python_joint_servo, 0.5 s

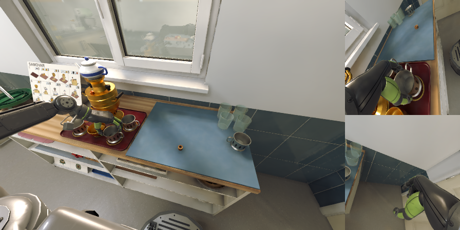R joints 126 93 -86 124 79 -105 52, 340 -440 303, -1 -1 -100, 88 -48 0, 38, tips 15 10 124, 15 84 125, 6 43 74, -10 40 66, -22 39 60. L joints 75 90 -87 98 120 -53 -59, 400 423 68, 2 0 -100, -60 80 -1, 66, tips 15 -6 124, 24 -88 125, 6 -87 125, -10 -43 56, -22 -41 51. Torso joints 330. Base. Head 14 43. Camera 100 21 544, 71 18 -68, 25 -97 0
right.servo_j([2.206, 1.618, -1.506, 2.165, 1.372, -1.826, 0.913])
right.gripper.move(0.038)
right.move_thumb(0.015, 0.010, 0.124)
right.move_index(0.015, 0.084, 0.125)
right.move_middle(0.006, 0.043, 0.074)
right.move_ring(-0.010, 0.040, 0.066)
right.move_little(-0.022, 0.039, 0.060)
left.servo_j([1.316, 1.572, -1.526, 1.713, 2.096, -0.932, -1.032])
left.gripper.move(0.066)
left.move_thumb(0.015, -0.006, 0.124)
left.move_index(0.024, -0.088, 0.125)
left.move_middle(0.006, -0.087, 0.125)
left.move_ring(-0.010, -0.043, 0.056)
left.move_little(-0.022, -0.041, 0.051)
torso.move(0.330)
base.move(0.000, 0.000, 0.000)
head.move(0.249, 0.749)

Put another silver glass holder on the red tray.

right.move_thumb(0.015, 0.011, 0.124)
right.move_index(0.015, 0.083, 0.125)
right.move_middle(0.006, 0.043, 0.075)
right.move_little(-0.021, 0.039, 0.060)
left.servo_j([1.302, 1.570, -1.535, 1.706, 2.109, -0.912, -1.058])
left.gripper.move(0.055)
left.move_thumb(0.015, -0.010, 0.124)
left.move_index(0.024, -0.086, 0.125)
left.move_middle(0.006, -0.086, 0.125)
left.move_ring(-0.010, -0.043, 0.055)
left.move_little(-0.021, -0.041, 0.051)
head.move(0.248, 0.749)
